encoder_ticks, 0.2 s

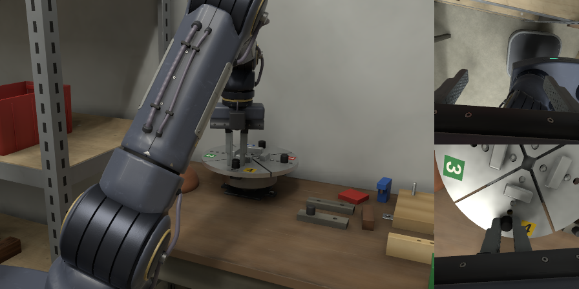R joints -5 28 2 83 -22 72 -4, 508 -223 103, 0 0 -100, 30 -95 0, 16. L joints -21 -23 -2 108 -20 101 16, 230 267 251, 0 0 -100, 0 -100 0, 110. Torso joints 437. Base. Camera -397 -490 414, 91 31 -28, 33 -94 1
1996,2366,2065,2996,1800,2868,2001,16,1814,1783,2029,3279,1821,3200,2232,110,437,0,0,2048

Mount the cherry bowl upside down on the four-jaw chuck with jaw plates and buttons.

1996,2366,2065,2996,1800,2870,2001,30,1814,1783,2030,3279,1821,3201,2232,110,437,0,0,2048
